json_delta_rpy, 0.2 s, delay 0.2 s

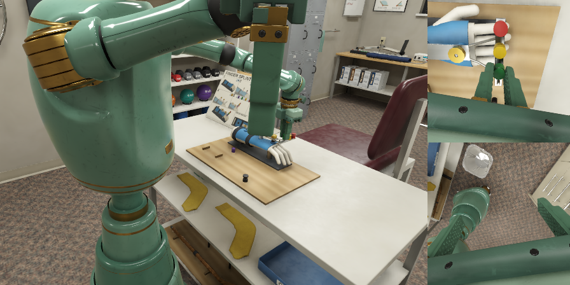R 397 -436 535, 0 0 -100, 0 -100 0, 110. L 492 384 157, 1 1 -100, 60 -80 0, 16. Base. Camera 397 -725 620, -15 89 -42, 98 18 3

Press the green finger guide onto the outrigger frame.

{"left": {"position": {"x": 0.5, "y": -0.2, "z": -6.3}, "grip": 0.07}}
